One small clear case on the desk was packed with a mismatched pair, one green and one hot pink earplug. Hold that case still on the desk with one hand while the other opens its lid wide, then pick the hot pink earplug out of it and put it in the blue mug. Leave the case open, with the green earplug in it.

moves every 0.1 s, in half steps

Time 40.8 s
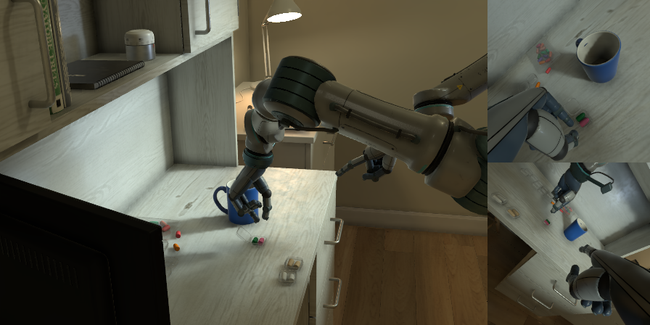C520 R574629562506599515406500534000t525579594i527640592m505529574r492526569l481528565e671541553 L504641545540591490588459475000t515463621i516439622m506464586r491469577l482468570e519551463

R501500504 L500502500497492497500t501493498i501509498m500502496r500501496l501500497
R501500501 Lt501488495i502515496r500501496l502501496
L500500500500500500500t499506502i499495501m500499502r500499501l500499502
Lm500499503r500499503
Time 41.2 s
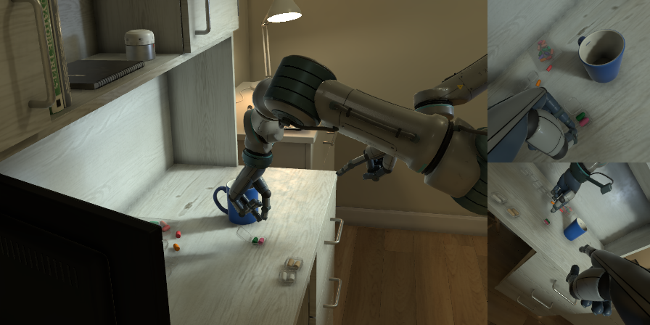C520 R574630562506599515406500534000t525579594i527640592m505529574r492526569l481528565e672541553 L504641545541591490588458478000t516461620i517444621m506465584r491469576l482468568e519551464

Ll500499502
Lm500499501l500500502
Lm500499501
hold
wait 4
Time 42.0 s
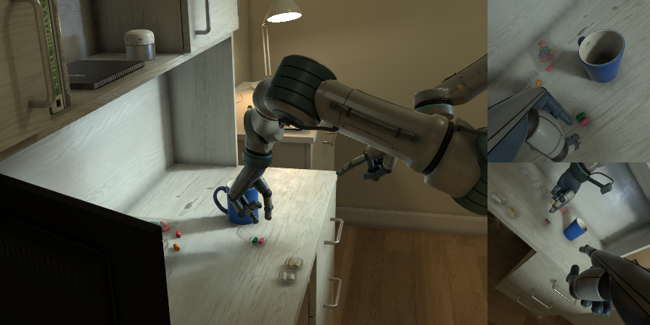C520 R574630562506599515406500534000t525579594i527640592m505529574r492526569l481528565e672541553 L504641545541591490588458477002t515468622i516437622m506464587r491469578l481468571e519551464

L501510504499494499500
L503520508500486497500
L504528510499482496500
L504532513500482494500
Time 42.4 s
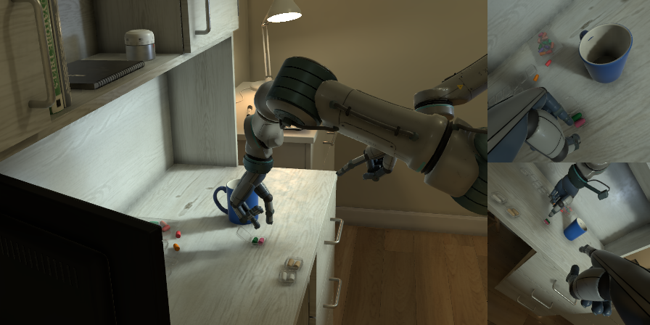C520 R574630562506599515406500534000t525579594i527640592m505529574r492526569l481528565e672541553 L505646546544590493589456487002t515468622i516437622m506464587r491469578l481468571e520552468

L503530508500488497500
L503524503
L500518500
L500514500
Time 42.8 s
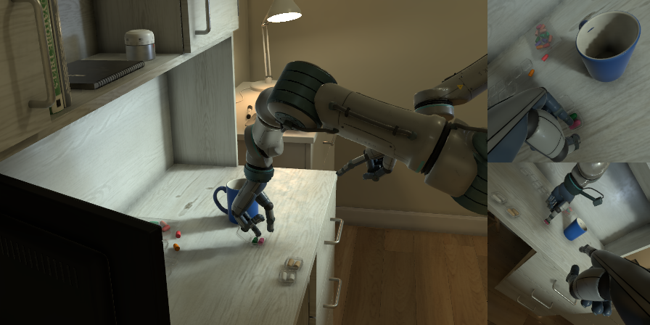C520 R574630562506599515406500534000t525579594i527640592m505529574r492526569l481528565e672541553 L506651547545589495589455490002t515468622i516437622m506464587r491469578l481468571e521554471

L499510501
L496508501
L496506501
L497506500
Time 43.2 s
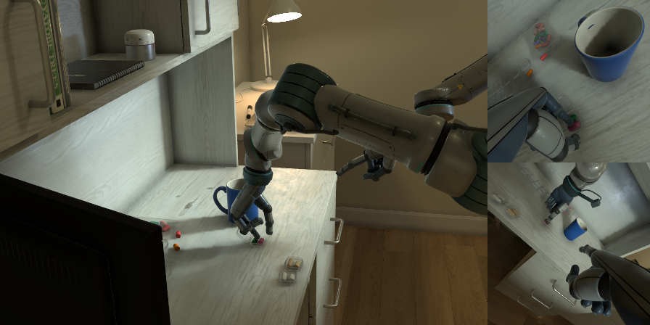C520 R574630562506599515406500534000t525579594i527640592m505529574r492526569l481528565e672541553 L505653547545589495589455490002t515468622i516437622m506464587r491469578l481468571e521555472

L497506500501500504500e499502499
L499506501502500513500e501498501
L503506500503500523500
L506506500503500528500
